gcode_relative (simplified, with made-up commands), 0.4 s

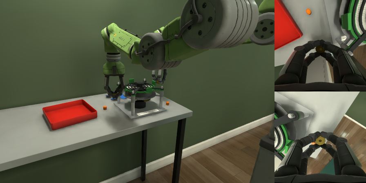R 568 -142 936, 0 0 -100, 39 -92 0, 0, tips 19 -6 145, 18 7 146, -18 6 146, -18 -6 146. L 494 184 939, -1 0 -100, -40 -92 0, 0, tips 20 4 146, 18 -5 146, -18 -5 146, -18 7 146. Base. Camera -171 515 1205, 78 -53 -32, -56 -83 2

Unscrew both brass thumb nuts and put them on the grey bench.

T1 G91 G1 X-4.2 Y-7.7 Z-78.2 A-0.2 B-0.2 C-6.7 S0.0
T2 G91 G1 X4.1 Y7.8 Z-79.2 A-0.1 B0.1 C-10.4 S0.0
